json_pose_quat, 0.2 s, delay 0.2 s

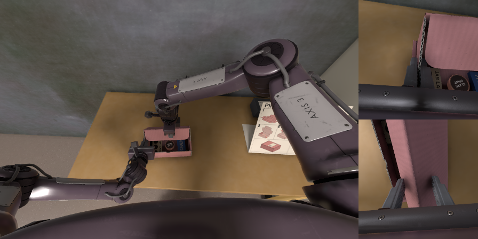R 495 12 173, 10 -1 -99, 99 -8 10, 46. L 478 144 120, 89 -4 -46, -4 -100 1, 3. Base. Camera 128 -3 802, 57 -4 -82, -7 -100 0
{"right": {"position": [0.495, 0.012, 0.173], "rotation": [0.039, 0.734, 0.678, 0.034], "gripper": 0.046}, "left": {"position": [0.478, 0.144, 0.120], "rotation": [0.015, 0.854, -0.015, 0.520], "gripper": 0.003}, "base": [0.000, 0.000, 0.000]}

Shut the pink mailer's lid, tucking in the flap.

{"right": {"position": [0.497, 0.012, 0.174], "rotation": [0.039, 0.736, 0.675, 0.037], "gripper": 0.039}, "left": {"position": [0.477, 0.143, 0.120], "rotation": [0.022, 0.852, -0.016, 0.522]}}
